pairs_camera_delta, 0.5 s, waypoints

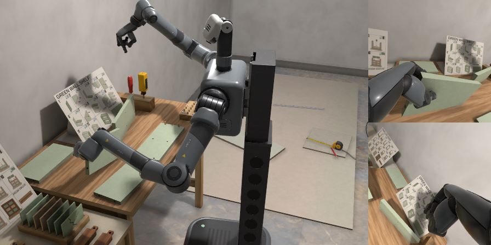R -287 -360 1991, 2 87 49, -100 5 -5, 0, tips 24 44 81, 24 48 124, 6 44 75, -13 40 67. L -393 121 1727, 28 24 93, 94 15 -32, 11, tips 17 -32 123, 25 -60 124, 6 -59 125, -14 -58 121. Base. Camera 1092, -1 -88 -48

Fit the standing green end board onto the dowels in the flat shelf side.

R: position x=+0 y=+1 z=+1 thumb thumb_x=+0 thumb_y=+1 thumb_z=+0 index index_x=+0 index_y=-1 index_z=+1 middle middle_x=+0 middle_y=+0 middle_z=+1 ring ring_x=+0 ring_y=+0 ring_z=+0 | L: position x=+38 y=-140 z=+52 rotation rx=-31.8 ry=-5.9 rz=+11.0 grip=-11 thumb thumb_x=+9 thumb_y=-50 thumb_z=-33 index index_x=-2 index_y=+29 index_z=-16 middle middle_x=+0 middle_y=+20 middle_z=-11 ring ring_x=+1 ring_y=+9 ring_z=-4 | base forward=+0 left=+0 turn_left=+0.0
